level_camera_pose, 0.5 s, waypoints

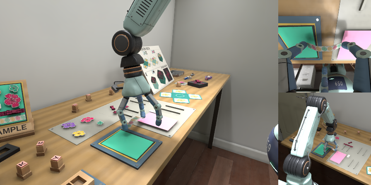R 15 260 507, 20 97 -13, 88 -12 46, 103, tips 0 -60 147, 51 29 147, -51 29 147. Base. Camera 308, 1 31 95, 100 -2 0
R504565377520597487588488546103t500500500i500500500m500500500 B500500500

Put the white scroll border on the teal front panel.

R509566351520597487588488546103i500499500
